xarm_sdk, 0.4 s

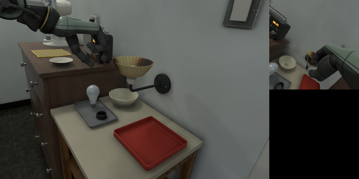R 610 53 282, 44 9 -89, 87 19 45, 24, tips 20 35 149, 30 78 150, 8 78 150, -13 48 80. Camera 474 -481 421, 44 80 -40, 89 -44 9
arm.set_servo_cartesian([610.1, 53.2, 282.3, 153.3, 0.0, 102.1])
arm.set_gripper_position(175)
arm.move_thumb(19.5, 35.0, 148.6)
arm.move_index(30.3, 77.7, 149.5)
arm.move_middle(8.1, 78.0, 149.8)
arm.move_ring(-13.2, 48.1, 79.8)

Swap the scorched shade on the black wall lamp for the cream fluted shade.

arm.set_servo_cartesian([649.0, 35.9, 314.6, 151.0, -0.1, 102.1])
arm.move_thumb(19.5, 35.0, 148.4)
arm.move_middle(8.1, 78.2, 149.6)
arm.move_ring(-13.3, 48.0, 79.9)
